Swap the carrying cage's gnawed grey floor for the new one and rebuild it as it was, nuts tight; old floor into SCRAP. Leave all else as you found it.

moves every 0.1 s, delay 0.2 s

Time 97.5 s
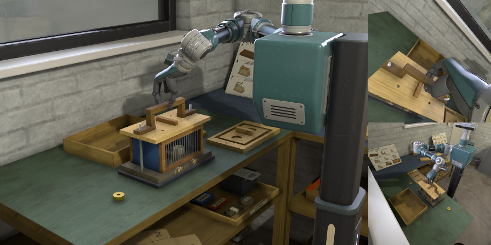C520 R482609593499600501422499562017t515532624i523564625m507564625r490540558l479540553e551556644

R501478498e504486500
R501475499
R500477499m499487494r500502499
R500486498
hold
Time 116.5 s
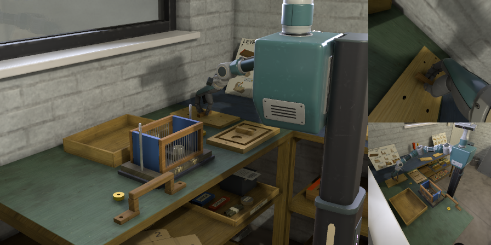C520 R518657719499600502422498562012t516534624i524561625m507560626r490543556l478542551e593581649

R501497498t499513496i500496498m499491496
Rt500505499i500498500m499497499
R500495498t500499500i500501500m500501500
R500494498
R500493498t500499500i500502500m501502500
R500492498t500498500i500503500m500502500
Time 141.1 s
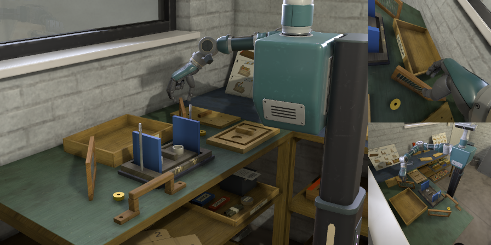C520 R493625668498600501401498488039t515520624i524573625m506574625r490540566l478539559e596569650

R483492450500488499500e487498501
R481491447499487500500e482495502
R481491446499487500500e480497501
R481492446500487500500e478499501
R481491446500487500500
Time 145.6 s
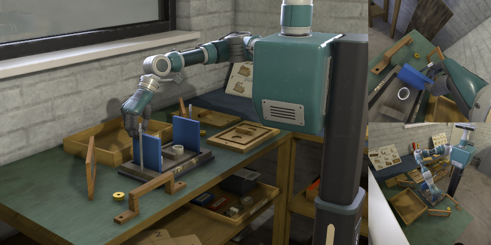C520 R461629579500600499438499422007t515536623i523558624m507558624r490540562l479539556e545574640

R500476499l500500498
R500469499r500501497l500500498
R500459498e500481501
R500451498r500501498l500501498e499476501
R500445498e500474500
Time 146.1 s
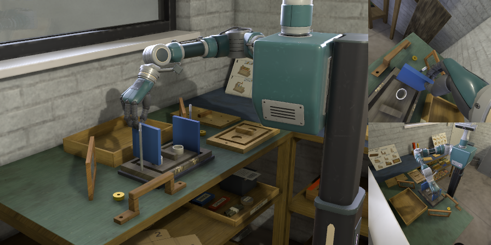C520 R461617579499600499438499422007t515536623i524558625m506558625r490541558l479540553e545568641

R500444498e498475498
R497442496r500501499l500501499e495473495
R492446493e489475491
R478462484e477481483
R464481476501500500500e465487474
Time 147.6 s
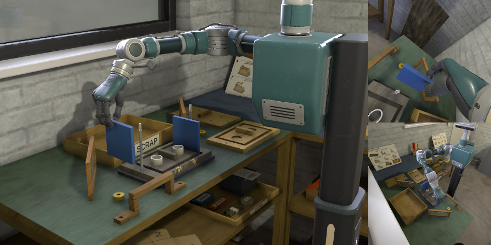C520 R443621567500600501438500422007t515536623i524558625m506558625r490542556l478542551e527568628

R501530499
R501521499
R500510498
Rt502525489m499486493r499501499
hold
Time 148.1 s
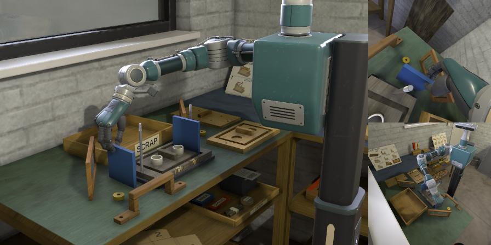C520 R443635567500600501438500422007t515536623i524558625m506558625r490542556l478542551e527576627

R501500499
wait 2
Rt501513496i499494498m500493497
Rt500501500i500499500m500499500
R500499499t500499500i500501500m500501500
Rt500499500i500502500m500502500
Rt500499500i500502500m500502500
Rt500498500i500503500m500503500
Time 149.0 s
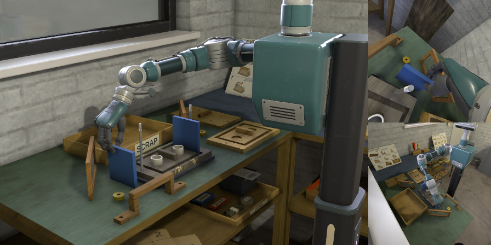C520 R443635568500600501438500422011t515534624i524560625m505560625r490543555l478542551e527576627

Rt500491500i500508500m500508500r500498504l500499503
Rt500487500i500512500m501512500r500499503
Rm501510500r500498507l501498506
Rm501506500r500499504l501499503
Ri500502500l501498503
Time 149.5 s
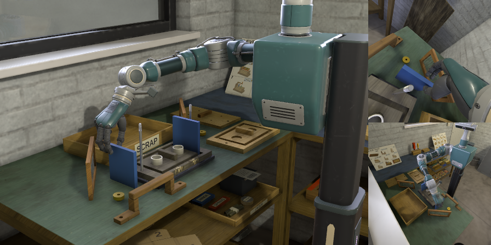C520 R443635567500600501438500422034t514522624i524572625m506571625r490541560l478540554e527576627

Rr500500502l501499503
hold
R501499498r500500502
R501497498r500500502l500500501
R501496499
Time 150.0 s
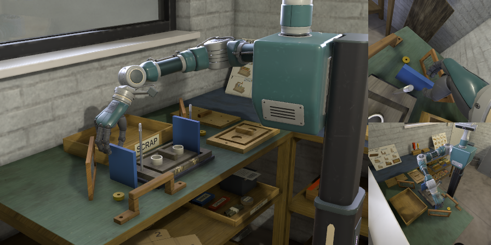C520 R443635567500600501438500422038t514520624i524573625m506574625r490540564l479539559e527576627

R500492499
R500486498
R503477500
R508471505
R516472515e515484515
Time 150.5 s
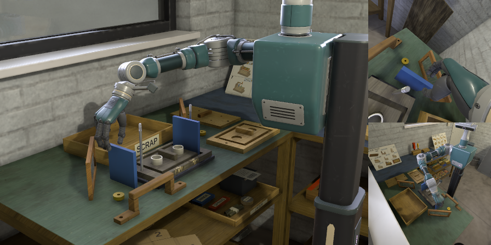C520 R443629567500600501438500422039t514520624i524574625m506574625r490540566l478539559e527573628

R528480526e527488523
R536487534499500500500e537494528
R539490537e543499528
R539491536e544499525
R538491535e545497522
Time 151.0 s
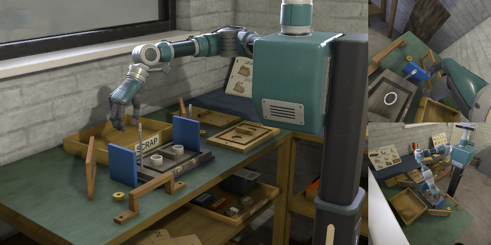C520 R457620581499600500438499422039t514520624i524574625m506574625r490540566l478539559e543568640

R539492535500500499500
R538490536
R539490536499500499500
R538491536
R536491535e544497507
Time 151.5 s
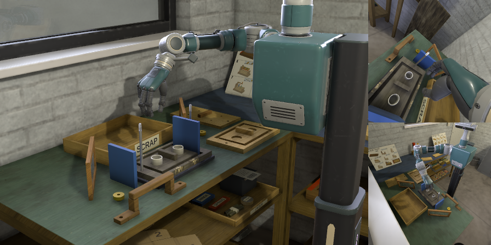C520 R477615600499600500438499422039t514520624i524574625m506574625r490540566l478539559e566568649

R533493531e541496505
R526497524e531498502
R518505515
R509507507
R503506501
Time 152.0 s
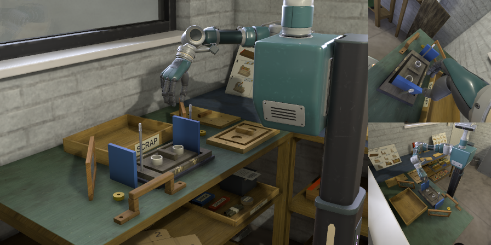C520 R492613615499600499438499422039t514520624i524574625m506574625r490540566l478539559e584567651

R500501499500500500500
hold
hold
R501508499t501504500i500496500m500495500
R501517498
R501525498t500504500i500496500m500495500
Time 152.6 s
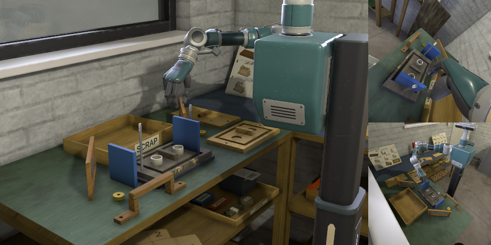C520 R492615616499600499438499422038t514520624i524573625m506574625r490540566l478539559e585568651

R500526498t500503500i500496500m500497500
R501524499t500501500i500499500m500499500
R500520499500500501500t501510498i499495499m500495498r500500499l500501499
R501512499t500499500i500501500m500499500r500500501l500501500
Rt501509498i500495499m500495499r500500499l501500499
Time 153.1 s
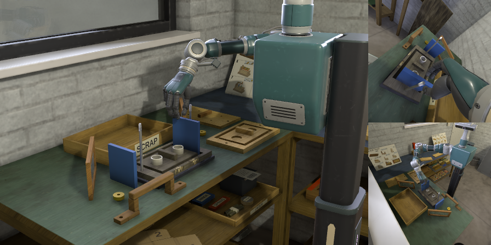C520 R492625616499600499438499422028t515525624i524568625m506567625r490540566l478539559e585572651

Rt500497501i501501501m500502501r500500501l501500501
R500499498t500507499i500497500m500497499r500500499l501500500
Rt499497502i500500501m500499501r500500501l500500501
Rt499501501i500496500m500497501
R500500498t500501501i500496500m500497501
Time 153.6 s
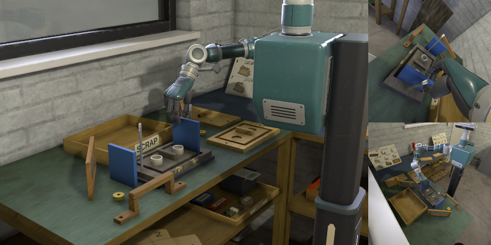C520 R493629616498600499437498422020t516530623i524565625m506565625r490540566l479539559e586573651

Rt500505500i500495500m500495500
Rt500505500i500495500m500495500
Rt500505500i500495500m500495500
Rt500505498i499498499m500498499
R500501499t502516494i498494497m500493496r500500497l500500498
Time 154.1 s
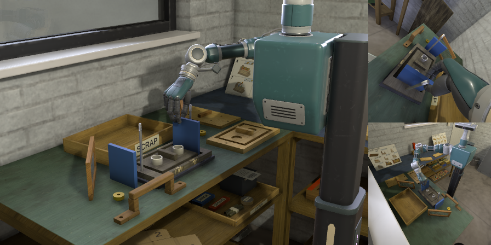C520 R492629616498600499437498422010t515534625i524559626m506559626r490540566l479539560e585573651

R500501499t503527488i498489495m499489493l501500497
Rt503528488i498487495m499487493r500500497
Ri498486495m499486493r500500497l501501497
R501498498r500500497
R501493498r500500497l500500498
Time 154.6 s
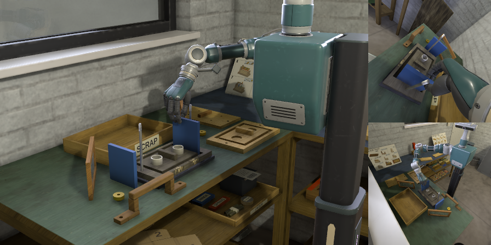C520 R492629616498600499438498422007t515536624i524558625m506558625r490540563l479539557e585573651

R500487499t503527488r500500497l500500498
R500478499e501489501
R500470498r500501497l500501498
R498460497
R495454496
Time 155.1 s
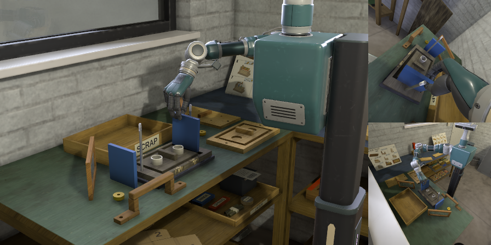C520 R492623616498600499438498422007t515536624i524558625m507558625r490540559l479540553e586569651

R486452493500501499500r500501499l500501499
R474456489500503499500
R461469484500509500500e465485497
R453482481500516500500r499501499e463485495
R450493479501517500500e459487492
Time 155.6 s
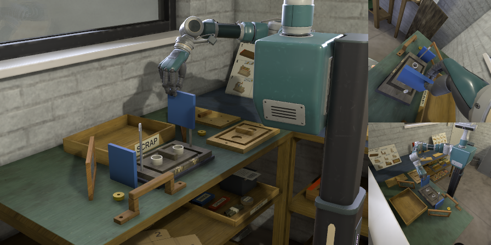C520 R485601613499600499435498424007t515536624i524558625m507558625r490542557l478541551e575562650

R448497478501516500500
R448500478501515501500
R447500479501514501500
R448500479500514501500
R447500479500514501500e453491475
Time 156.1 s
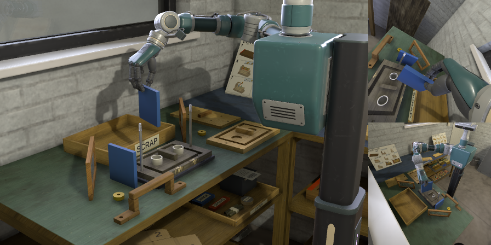C520 R459598603499600500417499445007t515536624i524558625m507558625r489542556l478542551e552557644

R447500479501515501500
R447499479501515501500
R448500478501514501500
R448501479501514501500
R450508480501516501500
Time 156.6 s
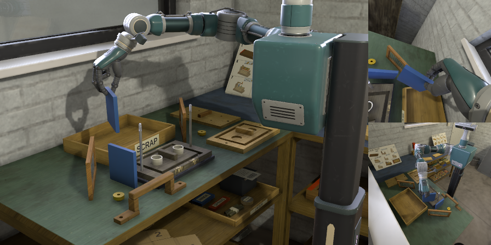C520 R431598593500600500406500467007t515536624i524558625m507558625r489542556l478542551e529553629

R453518481501517501500e461505453
R464533485501511501500e470514461
R475544490
R488553496
R497554499
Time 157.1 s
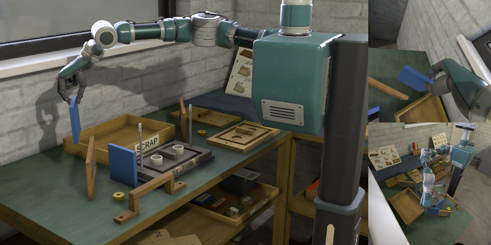C520 R409607584500600501401500489007t515536624i524558625m507558625r489542556l478542551e512558609

R501548500
R502540499
R501529498
R501519498e497510494
R501509499
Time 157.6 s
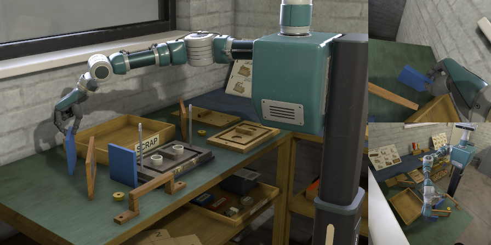C520 R406631584499600501401499489007t515536624i524558625m507558625r489542556l478542551e510571607

hold
hold
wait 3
R502500499
hold
hold
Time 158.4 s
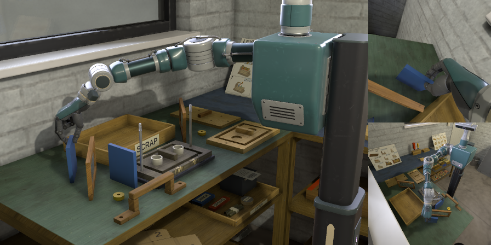C520 R406635584499600501401499489007t515536624i524558625m507558625r489542556l478542551e510572606

hold
Rt502514495i499493498m499493497
Rt501500500i500499500m500499500
Rt500499500i500501500m500501500
R502499498t500499500i500502500m500502500
Rt500499500i500502500m500502500
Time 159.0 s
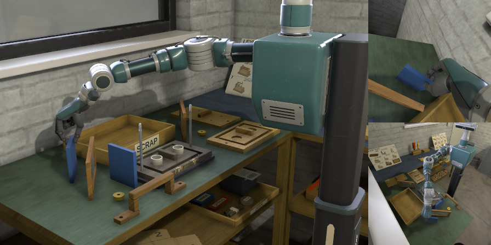C520 R407635584499600501401499489009t516534624i524558626m507558625r489542556l478542551e510572606

R501499499t500498500i500503500m500503500
Rt500492500i500508500m500508500r500500503l500499502
Rt500487500i500513500m500513500r500499504l501497503
Rt500484500i500516500m500516500r501497504l501498505
Rt500484500i500516500m500516500r500499505
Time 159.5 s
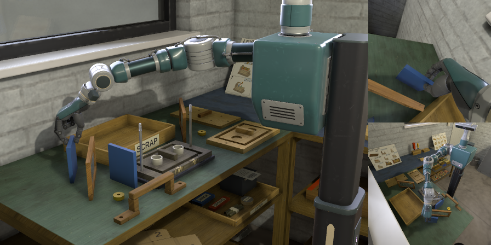C520 R407635584499600501401499489022t515529624i524565626m507565625r490542558l478541552e510572607

Rr500499505
Rt500494500r500500504l500500502
hold
Rr500500502l500500502
Rr500500501
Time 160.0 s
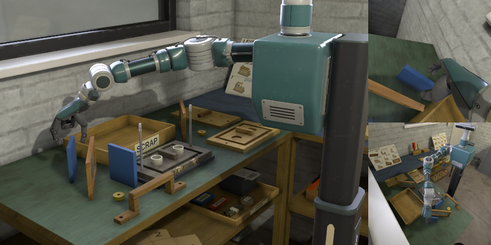C520 R407635584499600501401499489058t515511624i524583626m507583625r490540565l478539557e510572607

hold
R501499499l501500501
R501498499
R501497499
R501496499
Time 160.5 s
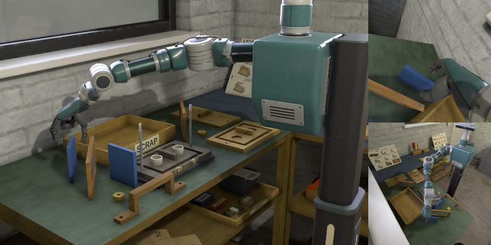C520 R407635584499600501401499489059t515510624i524583626m507584625r490540566l478539559e510572607

R501491499
R501484498
R507479498500501500500
R517479498500502500500
R530483499500504500500
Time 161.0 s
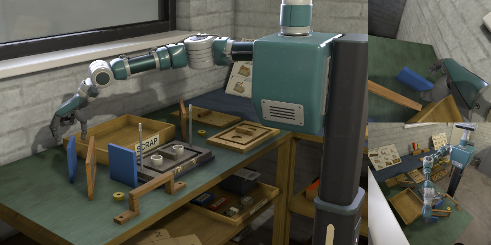C520 R407630584499600501401499489059t515510624i524583626m507584625r490540566l479539560e511569608

R544491498500505500500e526477535
R554498498500506500500
R558500497499506499500
R558500497499506499500
R557500497499506499500
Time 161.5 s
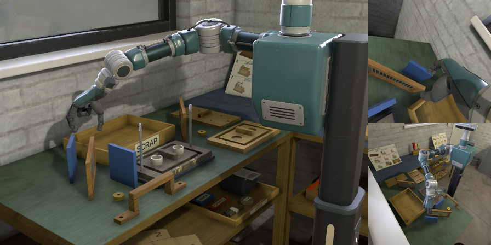C520 R426625583498600501400498497059t515510624i524583626m507584625r490540566l479539560e524558625

R557501496500506499500e529492523
R557501496500507499500e529493521
R557503496500507499500e528498519
R556509497499508499500e527506518
R548518498499507499500e521511513
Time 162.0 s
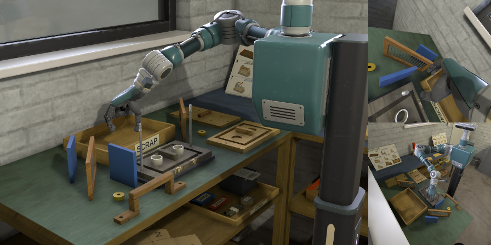C520 R455625582499600501400499509059t515510624i524583626m507584625r490540566l479539560e540555637

R535530498
R521534498
R510531498
R503521498
R501510498
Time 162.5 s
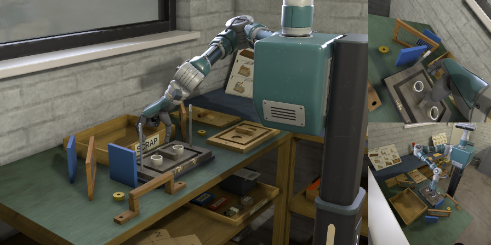C520 R474637582499600500401499516059t515510624i524583626m507584625r490540566l479539560e546564642

hold
hold
hold
hold
R499500499
R499499499
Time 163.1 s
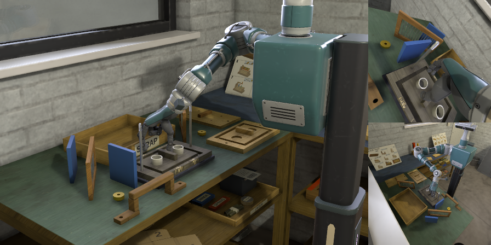C520 R474641582500600500401500516059t515510624i524583626m507584625r490540566l479539560e546566642

hold
hold
hold
R500509499501500499500t500505500i499495500m499495500
R500519500e496507498
R500524500t500505500i500495500m500495500e497512498
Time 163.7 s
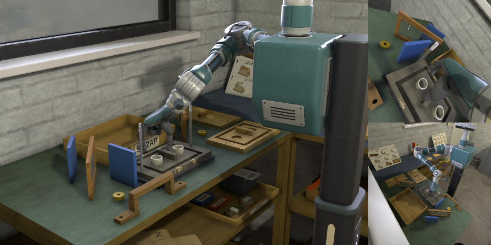C520 R474642582500600500401500516057t515511624i524583626m507583625r490540566l479539560e546566641

R500520499t500507499i500497499m500497499r500500499l500500499e499512499
R500512498500499500500t500501500i500499500m500499500r500501500l500499500
Rr500501500l500500501
Rr500500501l500500501
hold
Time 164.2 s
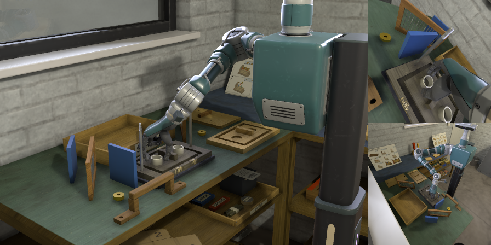C520 R474650582501600500401501515047t515516624i524578626m506578625r490541566l479539560e544571641

Rt500503500i500497500m500497500
R501500499t500508500i500491500m500491500
Rt500502500i500499500m500499500r500500499l500500499
R500501499t500508499i500496499m500497499r500500498l500500498
Rt500503500i500495500m500496500r500500499l501500500
Rt500504500i500495500m500495500
R501500498t500499500i500501500m500501500r500500501l500500501
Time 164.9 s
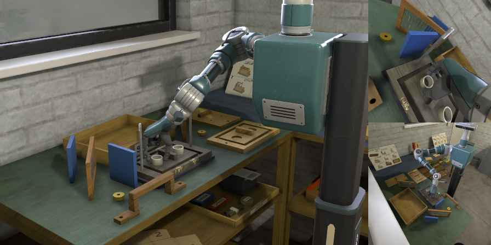C520 R474650582501600500401501515035t515523624i524572625m506573625r490540565l478539559e544571641

Rt500508498i500499499m500499499r500500499l500500499
Rt501514497i499496499m500496498r500500497l500500497
Rt501516496i499492498m500493498
R500500499m500492498r500500497l501501497
R500499499t501515496i499491498m500491497r500500497
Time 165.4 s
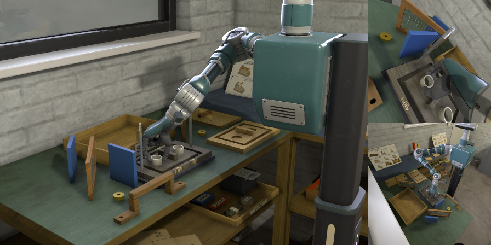C520 R474650582501600500401501515031t515525624i524571625m506572625r490540564l479539558e544571641

R500493499l501501498
R500486499m500492498r500500497l500500498
R500477499l500500498
R500469498r500501497l500500498
R500459498
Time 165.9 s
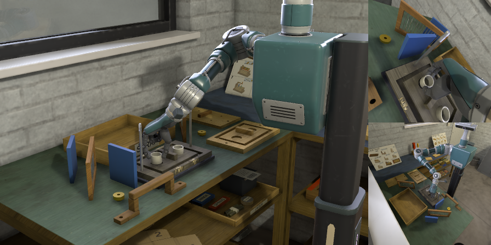C520 R474645582501600500401501515030t515525624i524570625m506571625r490540559l479540554e545568641

R500451499l500501498e506466502
R501446499r499501499e509463502
R503445501500501500500e513465502
R511449507e524471506
R519454516r500501499l500501499e536475510
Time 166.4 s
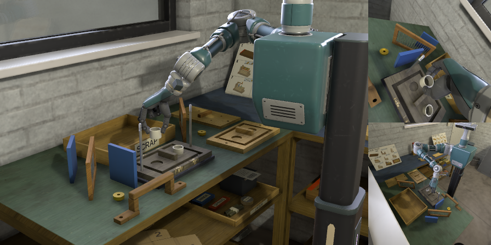C520 R474621583500600500401500516030t515525624i524570625m506571625r490542557l478541551e549553642

R530468525e548486514
R537482532501501500500e556497515
R540493535501502499500e561505514
R540498536500502499500
R540499536500502499500
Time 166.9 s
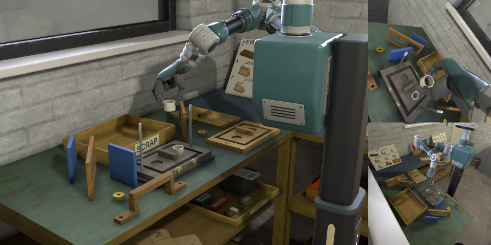C520 R489607596500600501402500517030t515525624i524570625m506571625r490542556l478542551e574547648

R541499536
R542499535501501499500
R542500535501502499500
R541500536
R540500536
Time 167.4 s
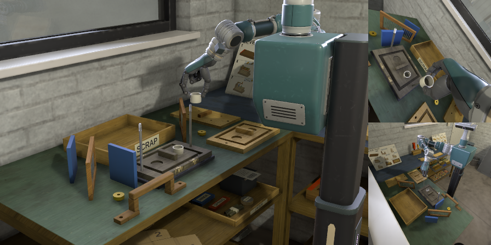C520 R510607615501600501402501520030t515525624i524570625m506571625r490542556l478542551e608557647

R541499536500501500500
R541500536500502499500
R541502536501502499500e544525469
R540507535501502499500e538526469
R536518531
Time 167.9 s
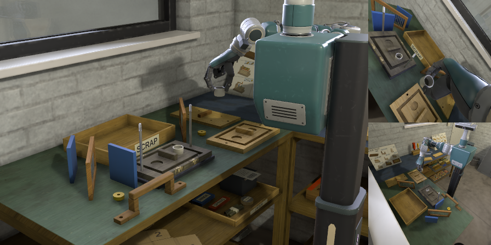C520 R531607634501600501403501523030t515525624i524570625m506571625r490542556l478542551e636569634

R530531526
R520543517
R510550509e510504489
R503554502t502515496r500501500e504502496
R501553499
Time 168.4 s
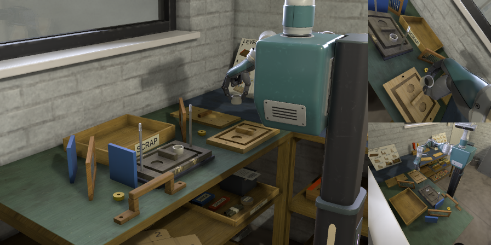C520 R545624646502600501403501524030t515525624i524570625m506571625r490542556l478542551e647575623

R500548498e494489508
R500541499e491484512
R500531499e490485512
R500522498e492490509
R500511498
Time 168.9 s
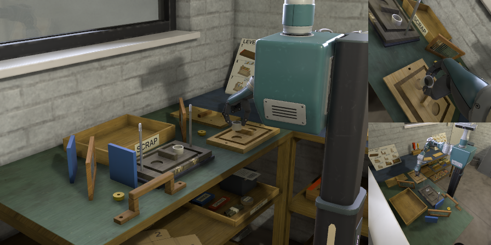C520 R545647647502600501403501524030t515525624i524570625m506571625r490543556l478542551e644570627

hold
hold
hold
R499500499
R500502499499500500500
R500504500498500500500
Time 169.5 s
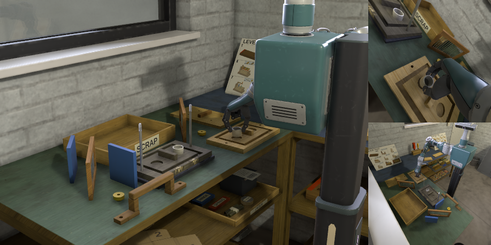C520 R545650646501600501403501524030t515525624i524570625m506571625r490543556l478542551e642569628

R500505499
R500505499
R500504498
R500504498
R500504498e498496503
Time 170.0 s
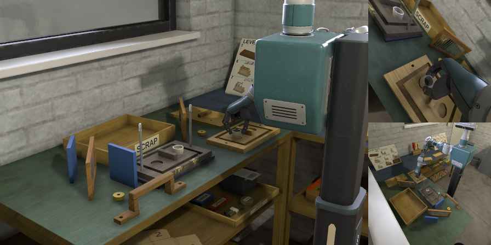C520 R545652647501600500403501524030t515525624i524570625m506571625r490543556l478542551e641569629

R500504499m500491497e497496503
R500504499e497497503
R499503499
R500502498
hold
